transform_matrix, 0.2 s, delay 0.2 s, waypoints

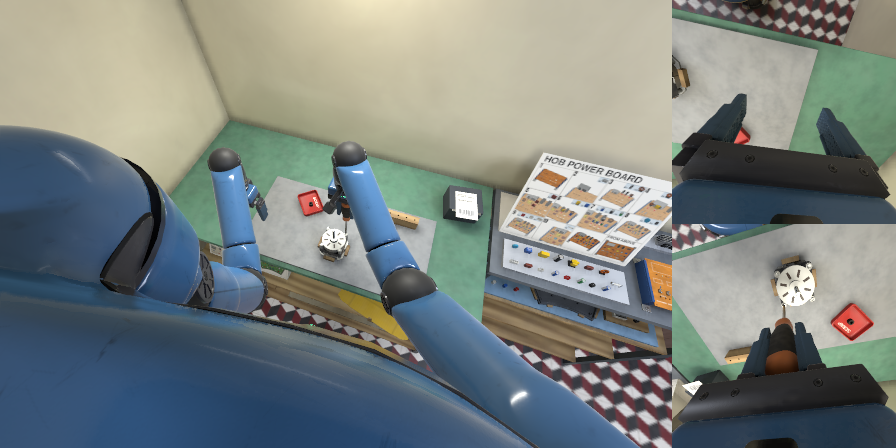R 498 186 221, 0 -1 -100, -7 100 -1, 30. L 400 479 166, 0 0 -100, -10 99 0, 94. Base. Head 25 60. Camera 89 28 912, 45 21 -87, 43 -90 0
right matrix: -0.998 -0.067 0.003 0.498 -0.067 0.998 -0.010 0.186 -0.002 -0.010 -1.000 0.221; gripper: 0.030
left matrix: -0.995 -0.104 0.000 0.400 -0.104 0.995 -0.002 0.479 0.000 -0.002 -1.000 0.166; gripper: 0.094
base: 0.000 0.000 0.000
head: 0.441 1.053

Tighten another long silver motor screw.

right matrix: -0.640 0.768 -0.001 0.498 0.768 0.640 -0.010 0.186 -0.007 -0.007 -1.000 0.217; gripper: 0.025
left matrix: -0.995 -0.102 -0.002 0.400 -0.102 0.995 0.001 0.480 0.002 0.001 -1.000 0.165
base: 0.000 0.000 -0.001
head: 0.438 1.053
